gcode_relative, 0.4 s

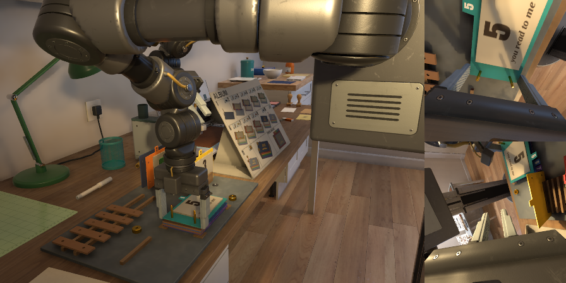R 474 -57 225, -73 20 -65, 65 -5 -76, 25. L 409 149 40, 0 0 -100, -100 -6 0, 99. Base. Camera 9 701 422, 48 -83 -29, -87 -49 -2

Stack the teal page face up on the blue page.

T2 G91 G1 X-0.3 Y-0.8 Z-2.0 A0.0 B0.0 C0.0 S88.0
